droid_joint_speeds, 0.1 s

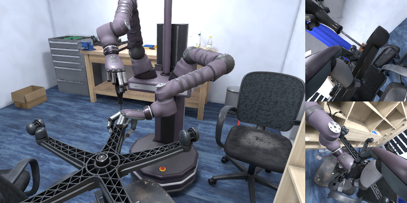R joints -43 36 -28 87 21 36 -38, 646 -10 1063, -2 0 -100, 74 67 -1, 27, tips 8 19 139, 24 59 140, 7 63 139, -9 37 57, -23 36 52. L joints 38 72 60 89 -4 13 -100, 723 2 884, 46 -44 -77, -19 80 -57, 44, tips 15 -9 140, 25 -66 142, 6 -70 141, -9 -36 58, -23 -36 52. Torso joints 541. Camera 1365 403 1370, -86 -32 -41, -34 94 0

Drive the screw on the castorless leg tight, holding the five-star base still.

[-1.06, 1.00, -1.38, 0.07, 0.08, 0.02, 2.20, 0.89, 0.000, 0.000, 0.000, 0.000, 0.000, 0.000, 0.000, 0.000, 0.000, 0.000, 0.000, 0.000, 0.000, 0.000, 0.000, 0.00, 0.00, 0.00, 0.00, 0.00, 0.00, 0.00, 0.74, 0.000, 0.000, 0.000, 0.000, 0.000, 0.000, 0.000, 0.000, 0.000, 0.000, 0.000, 0.000, 0.000, 0.000, 0.000, -0.001]
